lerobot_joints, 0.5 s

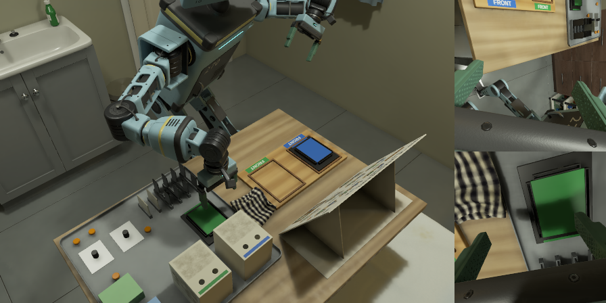R joints 112 77 -79 91 -92 93 28, 479 -523 101, 0 0 -100, -24 -97 0, 104. L joints 101 50 -46 124 -69 75 -138, 410 100 265, 0 -74 -68, -52 -58 63, 110. Torso joints 371. Base. Camera 971 -1123 1029, -43 57 -69, 82 57 -4
{"right_j1.pos": 111.9, "right_j2.pos": 77.0, "right_j3.pos": -79.3, "right_j4.pos": 91.5, "right_j5.pos": -91.6, "right_j6.pos": 93.1, "right_j7.pos": 28.4, "right_grip.pos": 94, "left_j1.pos": 100.8, "left_j2.pos": 49.6, "left_j3.pos": -46.4, "left_j4.pos": 123.5, "left_j5.pos": -69.4, "left_j6.pos": 75.5, "left_j7.pos": -138.1, "left_grip.pos": 100, "t1.pos": 370.9, "forward.pos": 0.0, "left.pos": 0.0, "turn_left.pos": 0.0}

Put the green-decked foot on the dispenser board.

{"right_j1.pos": 111.0, "right_j2.pos": 80.3, "right_j3.pos": -78.3, "right_j4.pos": 87.2, "right_j5.pos": -91.7, "right_j6.pos": 93.3, "right_j7.pos": 20.9, "right_grip.pos": 94, "left_j1.pos": 100.8, "left_j2.pos": 49.6, "left_j3.pos": -46.4, "left_j4.pos": 123.5, "left_j5.pos": -69.4, "left_j6.pos": 75.5, "left_j7.pos": -138.0, "left_grip.pos": 100, "t1.pos": 370.9, "forward.pos": 0.0, "left.pos": 0.0, "turn_left.pos": 0.0}
